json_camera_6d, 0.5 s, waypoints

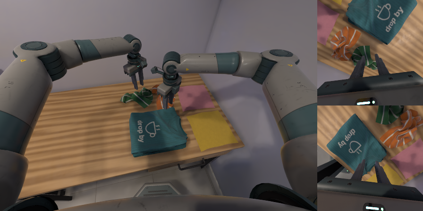R 51 -7 691, 0 61 79, 64 -61 47, 37. L -124 -127 784, 0 61 79, -64 60 -47, 38. Base. Head -3 52. Camera 1581, 0 -61 -79
{"right": {"position": [0.051, -0.007, 0.691], "rotation": [-0.765, -0.512, 0.391, 0.645, -0.606, 0.466], "gripper": 0.037}, "left": {"position": [-0.124, -0.127, 0.784], "rotation": [0.764, 0.508, -0.397, -0.645, 0.605, -0.467], "gripper": 0.038}, "base": [0.000, 0.000, 0.000], "head": [-0.050, 0.906]}

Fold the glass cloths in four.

{"right": {"position": [0.052, -0.006, 0.690], "rotation": [-0.765, -0.514, 0.389, 0.645, -0.606, 0.466], "gripper": 0.037}, "left": {"position": [-0.123, -0.126, 0.782], "rotation": [0.764, 0.509, -0.395, -0.645, 0.605, -0.467], "gripper": 0.038}, "base": [-0.013, 0.031, -0.204], "head": [-0.049, 0.905]}
